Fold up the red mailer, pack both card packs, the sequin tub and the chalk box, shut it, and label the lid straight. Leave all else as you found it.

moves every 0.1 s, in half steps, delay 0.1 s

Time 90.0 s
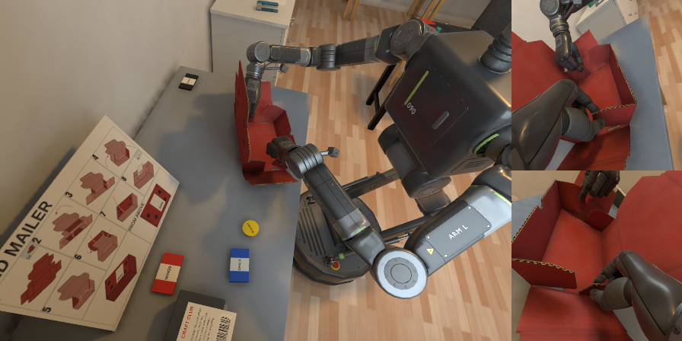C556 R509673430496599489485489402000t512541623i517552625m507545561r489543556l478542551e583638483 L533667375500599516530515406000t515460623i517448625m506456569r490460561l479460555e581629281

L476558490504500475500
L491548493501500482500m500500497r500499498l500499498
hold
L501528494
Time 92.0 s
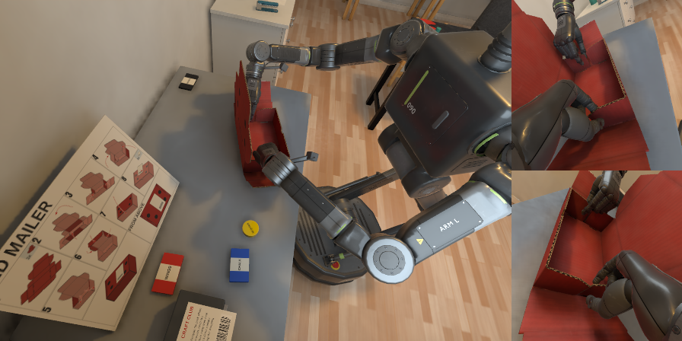C556 R510673431498599489484489402011t515528624i515565625m507543567r490540563l478540556e583638483 L527674375515597519532514406000t514459623i517448625m506455563r490457556l478458550e579631287

R498484500t500495501i500505500m500502508
R502442500t500491501i500510500m500501508r500500502
R507402503496496499500l501500501
R514384508488488500500t500495500m500500499
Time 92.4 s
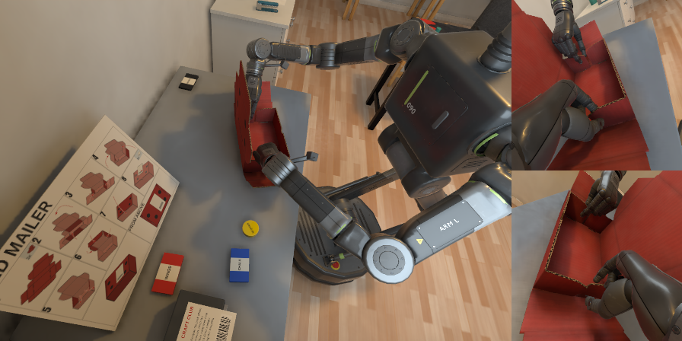C556 R510669431498599489484489402018t515524625i515570626m506544577r490540565l478540558e583637484 L527674375515597519532514406000t514459623i517448625m506455563r490457556l478458550e579631287

R521396515482482501500l500499501
R526420520482484501500l500499501
R523450518488488500500m500499498
hold
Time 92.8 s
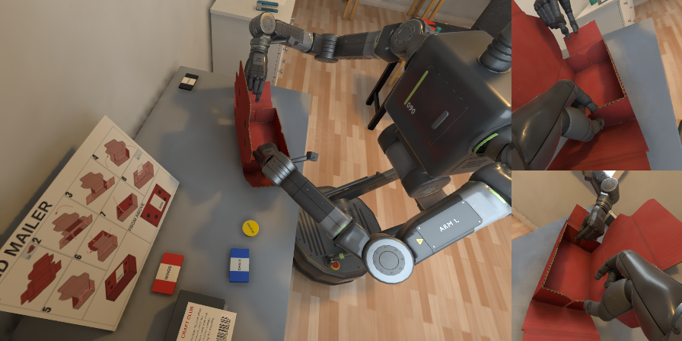C556 R514649433498598480493480402026t515519625i515575626m506544576r490540566l478539559e582631488 L527674375515597519532514406000t514459623i517448625m506455563r490457556l478458550e579631287

R502494500
hold
hold
hold
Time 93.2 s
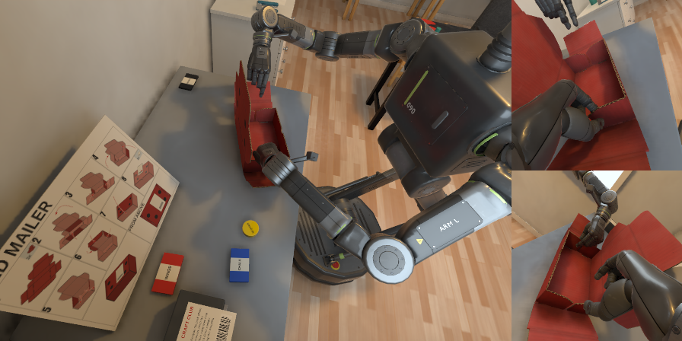C556 R516646435499597477496477403025t515519625i515575626m506543574r490540566l479539560e582630489 L527674375515597519532514406000t514459623i517448625m506455563r490457556l478458550e579631287

hold
R496502499
R493502497
R495502497
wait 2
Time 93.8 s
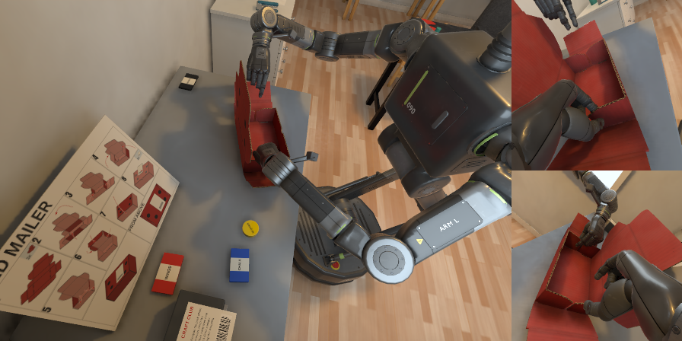C556 R516646435499597477496477403025t515519625i515575626m506543574r490540566l479539560e582630488 L527674375515597519532514406000t514459623i517448625m506455563r490457556l478458550e579631287

Rt500499500i500501500
Rt500492501i501509501m500499509r500499505l501500501
Rt500482501i501518501m498512532r499503526l501498514
Rt501477500i505525499m498542547r497529551l499510538
Rt501478498i505521498m498555539r498557548l494542546
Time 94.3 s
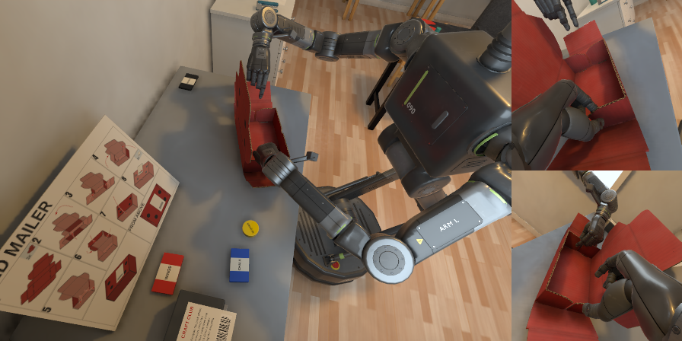C556 R516646435499597477496477403038t515511626i516585627m506543588r490538575l479537564e582630488 L527674375515597519532514406000t514459623i517448625m506455563r490457556l478458550e579631287

Rt500486497m500544517r499556527l492562527
Rm500522502r500535505l495550505
Rm500513499r500516498l499526493
Rr500509498l500510496
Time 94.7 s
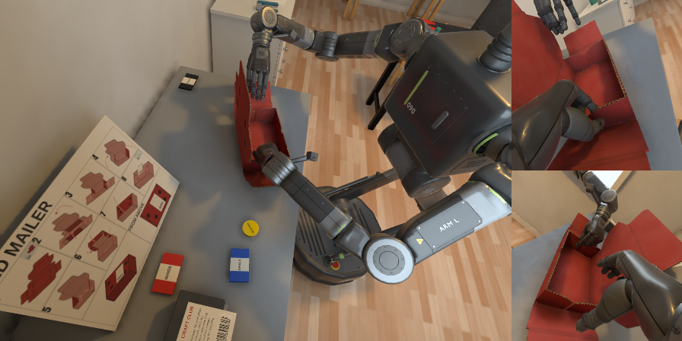C556 R516646435499597477496477403096t515488623i521604625m504600626r488599623l472597606e582630488 L527674375515597519532514406000t514459623i517448625m506455563r490457556l478458550e579631287

hold
Rm500501500l500503499
Rr500501500
hold
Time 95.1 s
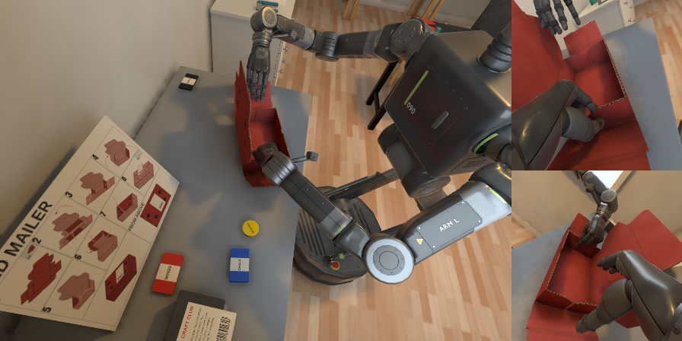C556 R516646435499597477496477403096t515488623i521604625m504607625r488606622l472605602e582630488 L527674375515597519532514406000t514459623i517448625m506455563r490457556l478458550e579631287

hold
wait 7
R487500541t500511502i500494501m500494500r500495500l500495503
R476502583t500516502i500489501m500489500r500489500l500491505
R469500613495504505500t500515501i500490500m500489500r500488500l500490505
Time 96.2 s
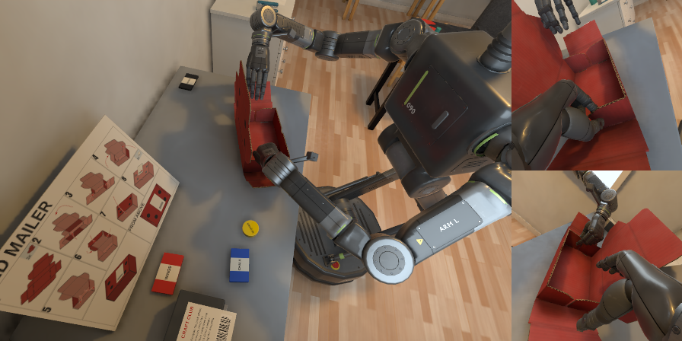C556 R514646439499597478496478403092t515494624i521599626m504603626r488603622l473600605e582630489 L527674374515597519532514406000t514459623i517448625m506455563r490457556l478458550e579631287

R471502615491506508500t500511500i500494499m500489500r500489500l500490504
R472502617488508512500t500509500i500493499m500488500r500488500l500490502
R473508612486508513500t500512500i500490500m500488500r500488500l500488501
R475526600484510515500t500511500i500490500m500488500r500488500l500491499
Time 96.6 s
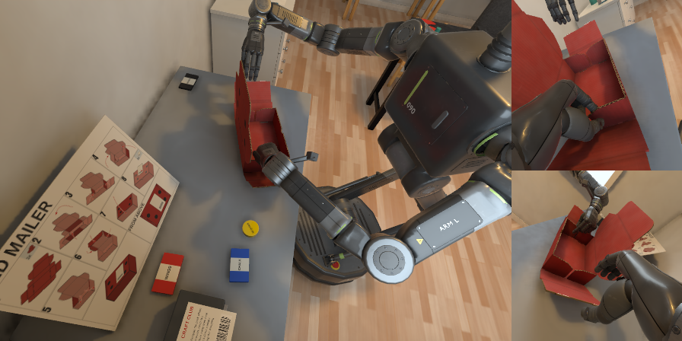C556 R509647462492595471493470405063t515509625i520588626m504587626r488587622l473585610e583626492 L527674375515597519532514406000t514459623i517448625m506455563r490457556l478458550e579631286

R480552585486508513500t500502500i501489500m500490500r500494500
R488584549490506510500t500502500i501496500m500495500r500495500l500500499
R494596511493504507500t500498500i500499500m500499500r500496500l500499500
R500570467492502503500t501508498i500497499m500498499
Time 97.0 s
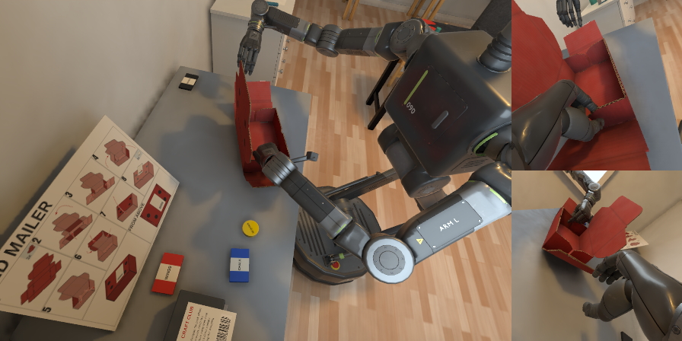C556 R506657476483591462491461408046t515516625i521578626m504577626r488578622l473579609e583626492 L527674375515597519532514406000t514459623i517448625m506455563r490457556l478458550e579631286

R504520440490498504500t500501500i500497500m500498500
R506484428494492503500t500505499i500496499
R504472428499486504500t500499500i500499500
R502462420497480507500
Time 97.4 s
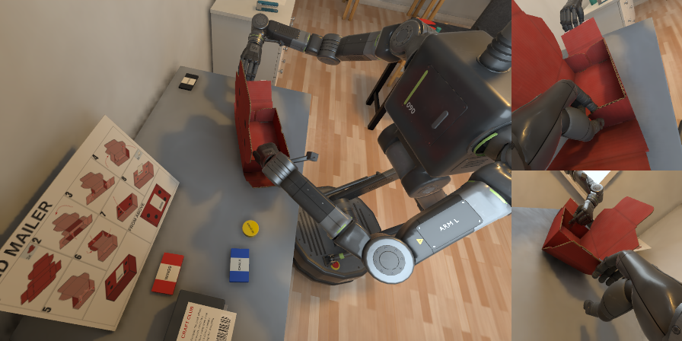C556 R507661465482589458495456410039t515520624i521574625m504575625r488575622l473578609e586633489 L527674375515597519532514406000t514459623i517448625m506455563r490457556l478458550e579631286

R503454412495476509500i500501501m500501500
R504458404496474511500e483506483
R505466402500474510500
R505478410506480509500
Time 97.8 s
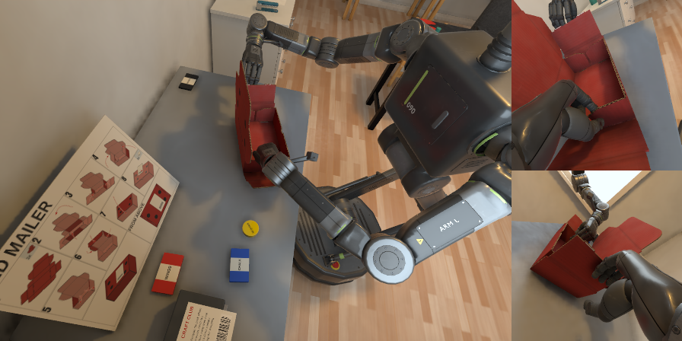C556 R508654448483587454512455411041t515519624i521575626m504575625r488575622l473578609e584635486 L527674374515597519532514406000t514459623i517448625m506455563r490457556l478458550e579631286

R506488420511486506500
R507504434519492505500
R506516442525496506500
R506532454532502509500
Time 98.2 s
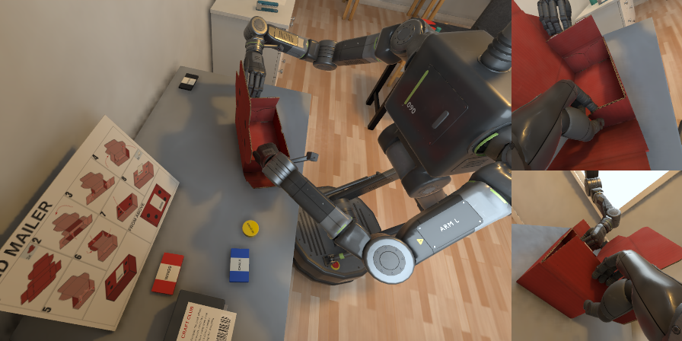C556 R509652434483590461522464409040t515519624i521573626m504575625r488575622l473578609e581636483 L527674375514597519532514406000t514459623i517448625m506455563r490457556l478458550e579631286

R506540466536506510500i500502500m500499500
R505540483530508511500i500502500
R503532493524508512500
R502528498518508513500
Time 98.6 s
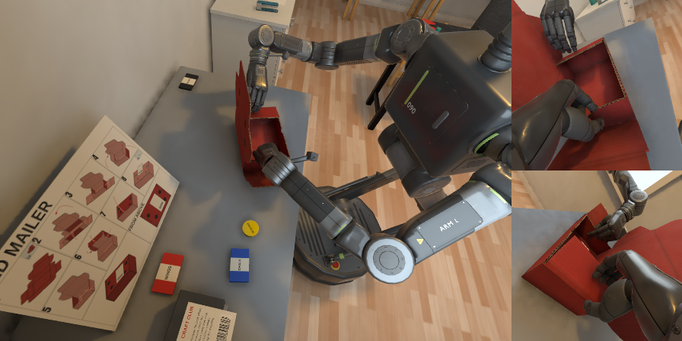C556 R510659429476595481520486403041t515519624i521576626m504574625r488575622l473578609e582637483 L527674375515597519532514406000t514459623i517448625m506455563r490457556l478458550e579631287

R500530500519506515500t500502501i500497500m500498500r500498500l500498500
R502544498518508521500t500503500m500499500
R501560494519508529500t500510499i500494499m500497499r500496500l500496500 L503524493499500494500
R505570491518510535500t501519496i500489498m500494499 L503518495498500498500
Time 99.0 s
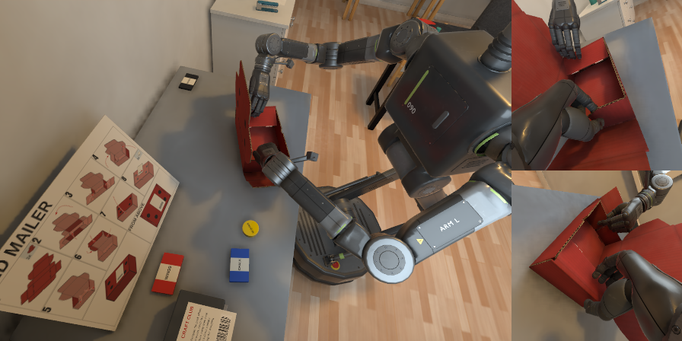C556 R511667429461592496515502401035t515523624i521574625m504573625r488573622l473575609e589639486 L527674375514597519532514406000t514459623i517448625m506455563r490457556l478458550e579631287

R504566489515510538500t501515497r500494500l500494500 L504510497498500502500
R503542495505506538500t501508498i500494499 L504502499497500505500
R502522498498502537500t502509498i500496500m500497500r500494500l500494500 L504494501497500507500
R500506502492498534500t503512497m500497500 L504494499499500506500
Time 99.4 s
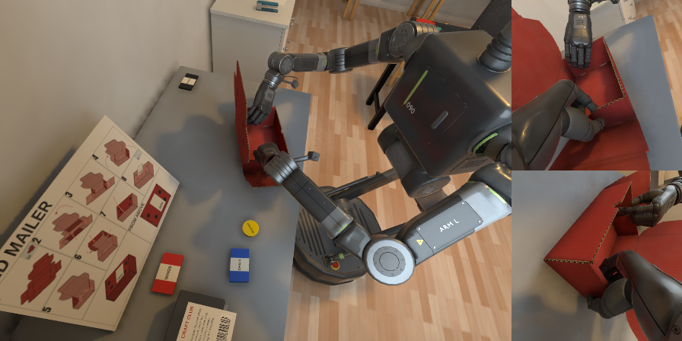C556 R510675429442582503509510401022t514529623i521566624m504567624r488568622l473570609e598643486 L527673375511598518532513406000t514459623i517448625m506455563r490457556l478458551e579631286

R501504506489494530500t503513497i500495500r500497500l500497500
R500502510487490518500t503514496i500493498m500497499r500497500l500497500
R498498511487488506500t503514496i500490498m500496499 L500502498
R496498511487488498500t503514496i500488498m500495499r500498500l500498500
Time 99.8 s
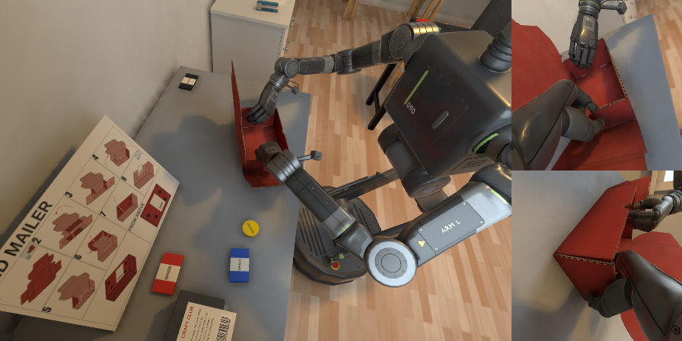C556 R510675430430571494512504401019t515532623i521568625m504565625r488563622l472565609e608644488 L528672375509598518531514406000t515459623i517448625m506455563r490457556l478458551e580630285

R496496511489488498500t503514496i499487497
R497496509492492499500t503515495i499485496m500493498r500498500l500498500
R497496505494494501500t503517494i499484495m501492497
R498498502t503517494i499483495
